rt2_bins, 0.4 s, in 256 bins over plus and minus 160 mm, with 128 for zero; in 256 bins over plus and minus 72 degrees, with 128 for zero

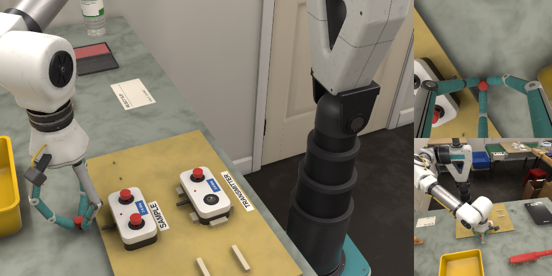R 593 161 21, 0 0 -100, 59 -81 0, 15, tips 0 -14 200, 12 7 200, -12 7 199. Camera 541 722 587, -23 -76 -61, -95 30 -1

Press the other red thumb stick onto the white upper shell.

0 97 134 170 128 128 128 255 128 128 128 128 128 128 130 127 127
